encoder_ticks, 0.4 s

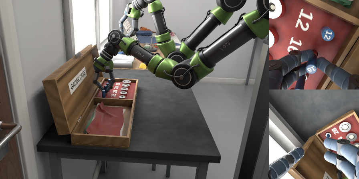R joints 7 30 131 -15 -105 -162, 576 -306 281, 31 0 -95, -80 54 -27, 30, tips 0 -24 145, 12 23 146, -12 23 147. L joints -30 37 75 -27 -85 -137, 648 -57 59, -4 -2 -100, 95 30 -5, 4, tips 0 11 145, 12 -9 146, -12 -11 146. Torso joints 588. Base. Camera 471 975 464, 3 -93 -36, -100 -5 3
2127,2390,3536,1872,850,200,30,0,-24,145,12,23,146,-12,23,147,1706,2466,2906,1745,1079,494,4,0,11,145,12,-9,146,-12,-11,146,588,0,0,2048

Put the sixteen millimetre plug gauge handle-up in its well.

2127,2390,3536,1872,850,200,30,0,-24,145,12,23,146,-12,22,147,1706,2463,2905,1745,1084,496,0,0,5,142,12,-4,144,-12,-4,144,588,0,0,2048
